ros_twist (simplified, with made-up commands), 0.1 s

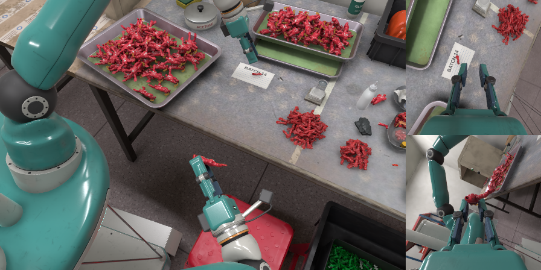R 414 215 939, -68 72 13, 22 37 -90, 21. L 425 644 877, 48 -8 -87, 18 -96 19, 26. Camera 534 -50 1501, -21 51 -84, 94 33 -4

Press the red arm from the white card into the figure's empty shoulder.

right_twist: {linear: {x: 0.000, y: 0.000, z: 0.000}, angular: {x: 0.00, y: 0.00, z: 0.00}}
right_gripper: {position: 0.001}
left_twist: {linear: {x: 0.020, y: 0.090, z: -0.131}, angular: {x: 0.45, y: 0.28, z: 0.14}}
left_gripper: {position: 0.026}
